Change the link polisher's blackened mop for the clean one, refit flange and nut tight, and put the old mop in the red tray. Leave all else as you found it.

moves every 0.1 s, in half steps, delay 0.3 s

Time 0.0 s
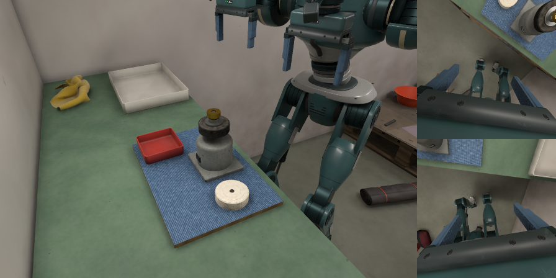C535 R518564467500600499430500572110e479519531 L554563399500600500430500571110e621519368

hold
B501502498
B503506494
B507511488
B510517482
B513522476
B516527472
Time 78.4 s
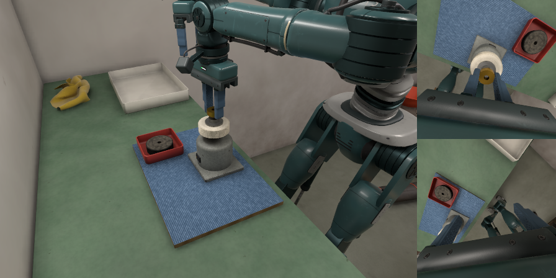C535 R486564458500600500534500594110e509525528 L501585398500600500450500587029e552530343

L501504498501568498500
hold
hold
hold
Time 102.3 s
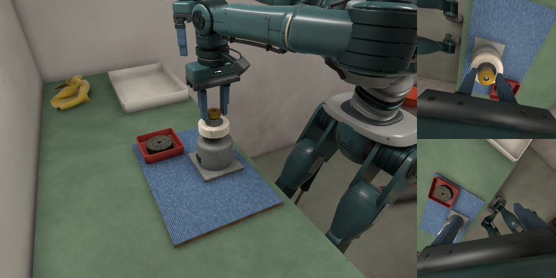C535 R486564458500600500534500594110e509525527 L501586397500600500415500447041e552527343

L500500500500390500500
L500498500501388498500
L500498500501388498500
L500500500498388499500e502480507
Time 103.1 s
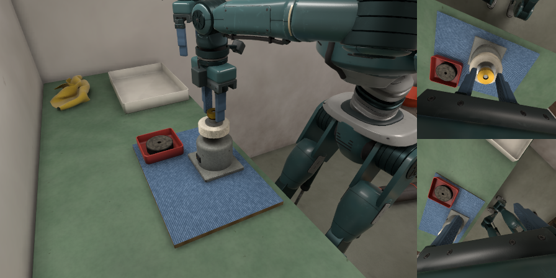C535 R486564458500600500534500594110e509525528 L501586397500600500562500421041e553521344

L500500500501388498500
L500500500501396498500
L500500500500434500500
hold
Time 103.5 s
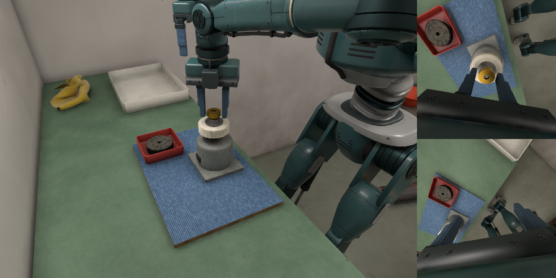C535 R486564458500600500534500594110e509525528 L501586397500600500600500493041e553518346

hold
hold
L500500500500500500460
hold
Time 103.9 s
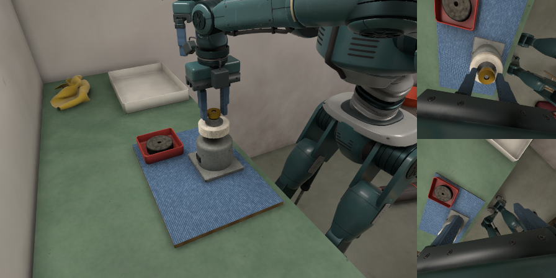C535 R486564458500600500534500594110e509525528 L501586397500600500591500542041e554516346

hold
hold
hold
hold
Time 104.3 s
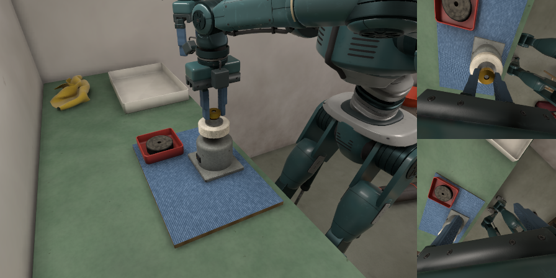C535 R486564458500600500534500594110e509525528 L501586397500600500591500542029e554516346

L500500500500526500500
L500500500500570500500
L498500499500600500500
L498500499500610500500
L498500499500610500500
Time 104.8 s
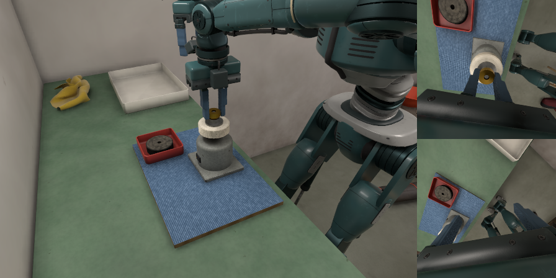C535 R486564458500600500534500594110e509525528 L501586397500600500596500528029e554516346

L500500500500612500500
L500500500500612500500
L499500502500612500500e501506498
L499500502502610501500
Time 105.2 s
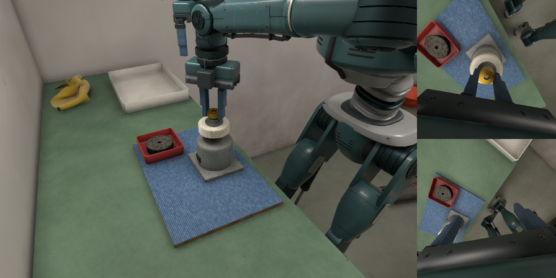C535 R486564458500600500534500594110e509525528 L500586397500600500586500449029e553520345

L499500502502610501500
L499500502502612501500
L500500500502612501500
L500500500502612501500
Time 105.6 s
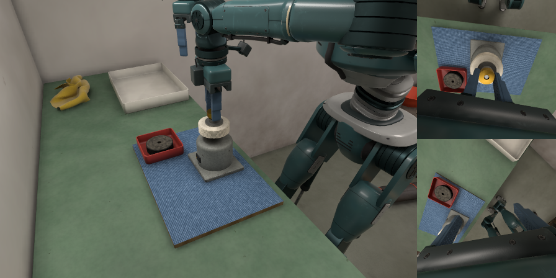C535 R486564458500600500534500594110e509525527 L500586397500600499510499400029e552523345

L500500500502612501500
L502500501502612501500
L502500501502612501500
L502500501503612499500
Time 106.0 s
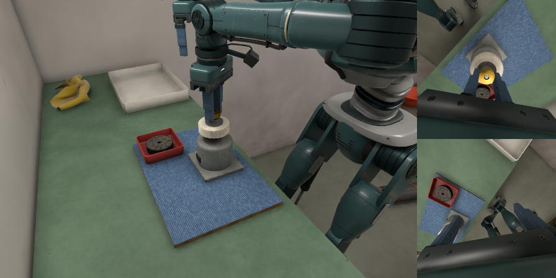C535 R486564458500600500534500594110e509525527 L500586398500600499441499420029e552525344

L502500501503612499500
L502500501503612499500
L502500501500614500500
L502500501500618500500
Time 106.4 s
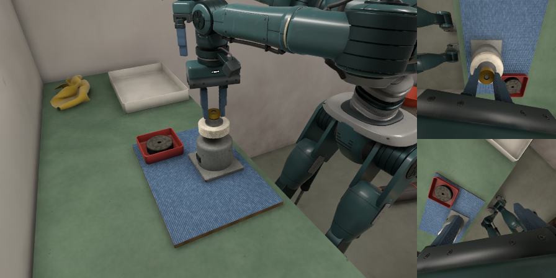C535 R486564458500600500534500594110e509525527 L501586398499600499401499490029e552528344

L502500501500616500500e500502500
L502500501502614501500
L501500498500614500500
L501500498500592500500
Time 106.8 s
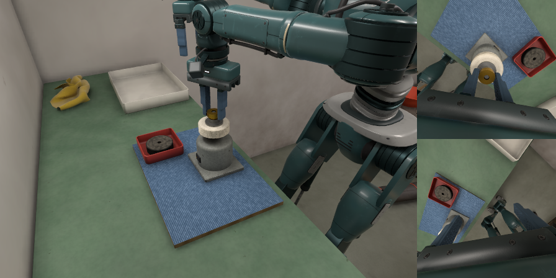C535 R486564458500600500534500594110e509525527 L501586398500600500425500567031e552530343

L500500500500546500500
L500500500
hold
hold
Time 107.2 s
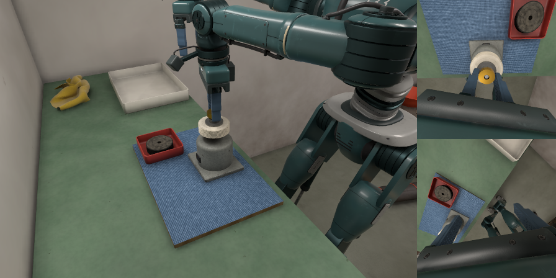C535 R486564458500600500534500594110e509525527 L501586398500600500486500599031e552531343

L500500500500530500500
L500500500500558500500
L500500500500544500500
hold
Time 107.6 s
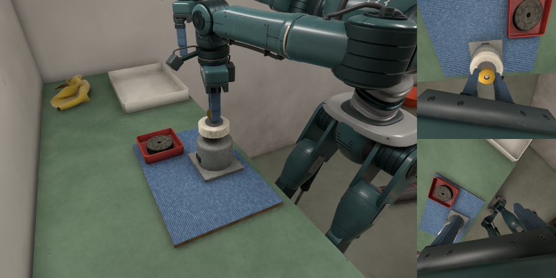C535 R486564458500600500534500594110e509525527 L501586398500600500491500600031e552531343

hold
hold
L500498500500504500540
L500496500500504500540
L500494500500502500540
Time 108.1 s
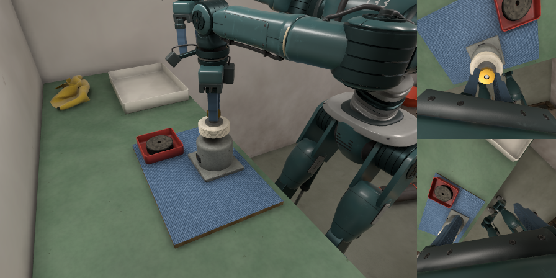C535 R486564458500600500534500594110e509525527 L501586398500600500514500599029e552532343

L500490500500502500540
L500476500500500500540
L503462497500500500540
L514446486500500500540
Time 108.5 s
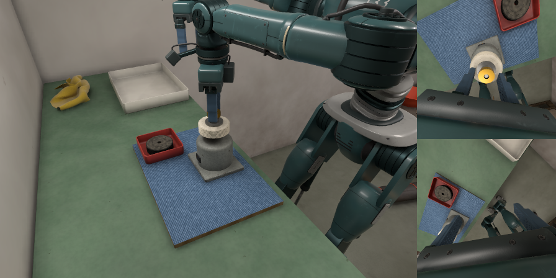C535 R486564458500600500534500594110e509525527 L501585398500600500515500599051e552531343

L528438470500500500532
L547448449
L561466435
L565476428e563488428
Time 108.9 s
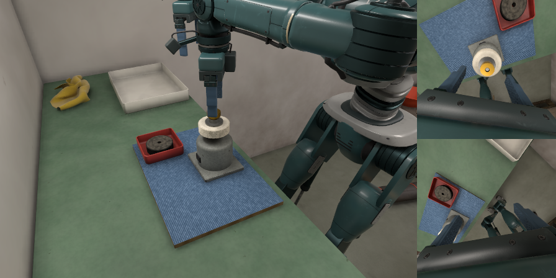C535 R486564458500600500534500594110e509525527 L502577397500600500516500599087e553528342

L568480427500500500500e569492430
L564484432e567494440
L557488440
L543490454
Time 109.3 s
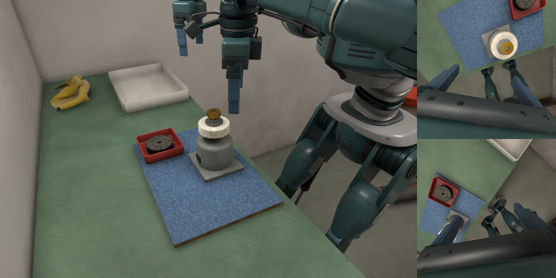C535 R486564458500600500534500594110e509525527 L514568384500600500516500599110e564524329

L528494470
L514496484
hold
L500500500
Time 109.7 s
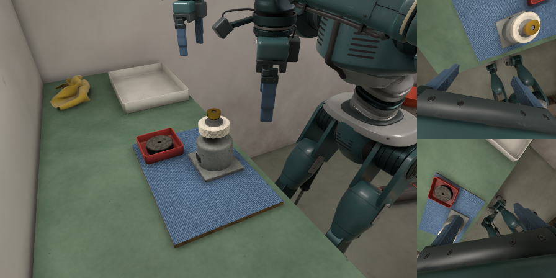C535 R486564458500600500534500594110e509525528 L526565371500600500516500599110e577523317

hold
hold
hold
hold
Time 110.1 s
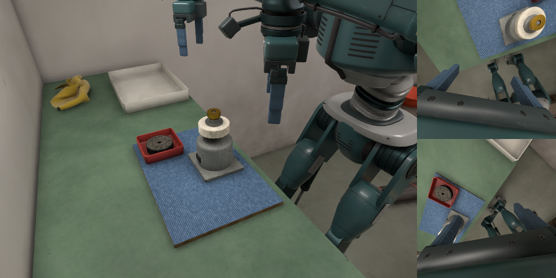C535 R486564458500600500534500594110e509525528 L528565369500600500516500599110e579523316

hold
hold
hold
hold
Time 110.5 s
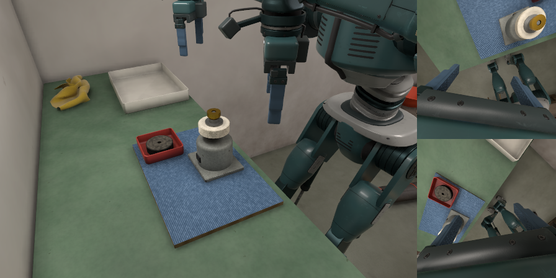C535 R486564458500600500534500594110e509525527 L528565369500600500516500599110e579523316

hold
hold
hold
hold
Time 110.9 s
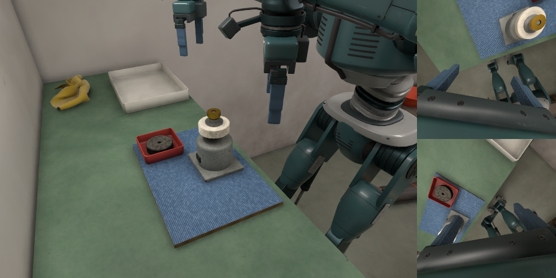C535 R486564458500600500534500594110e509525527 L528565369500600500516500599110e579523316

done
